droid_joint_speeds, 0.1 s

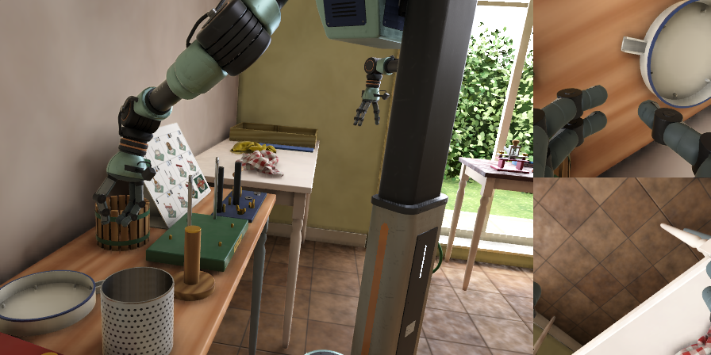R joints 6 57 77 56 -89 -101, 425 -591 1066, 0 0 -100, 0 100 0, 126, tips 0 -75 146, 12 74 147, -12 74 147. L joints -24 48 86 30 -66 -75, 269 580 900, -5 29 -96, -16 94 29, 24, tips 0 22 146, 12 -20 147, -12 -20 147. Torso joints 945. Base. Camera -544 894 1228, 71 -66 -25, -67 -74 7

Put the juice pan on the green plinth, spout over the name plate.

[0.01, -0.01, -0.01, -0.01, 0.00, 0.00, 0.00, 0.000, 0.000, 0.000, 0.000, 0.000, 0.000, 0.000, 0.000, 0.000, -0.43, 0.02, -0.45, -0.03, 1.17, -1.15, 0.80, 0.000, 0.000, 0.000, 0.000, 0.000, 0.000, 0.000, 0.000, 0.000, 0.000, 0.000, 0.000, 0.00]
